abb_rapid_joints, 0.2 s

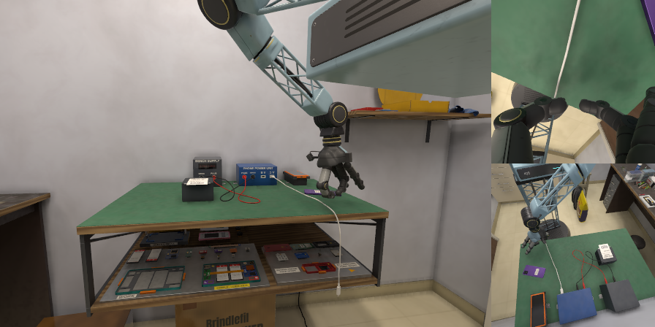R joints -33 77 -54 127 -83 -49 166, 495 -154 869, -6 -9 -99, 24 -97 7, 19, tips 0 -23 157, 30 124 157, 0 20 160, -30 125 157. Torso joints 695. Camera -81 423 1076, 92 -38 -12, -38 -92 1
MoveAbsJ [-33.1,77.1,-54.3,126.9,-82.7,-48.6,165.6], vmax, fine, tool0;
g_MoveTo 19.4;
Set_thumb [0.0,-22.5,157.3];
Set_index [30.3,124.5,157.2];
Set_middle [0.0,20.2,160.0];
Set_ring [-30.3,124.7,156.9];
Set_torso [695.5];

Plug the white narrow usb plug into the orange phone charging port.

MoveAbsJ [-33.7,77.4,-53.2,126.3,-82.2,-47.9,167.6], vmax, fine, tool0;
g_MoveTo 19.3;
Set_thumb [0.0,-22.4,157.4];
Set_index [30.3,124.4,157.3];
Set_middle [0.0,20.1,160.1];
Set_ring [-30.3,124.7,157.0];
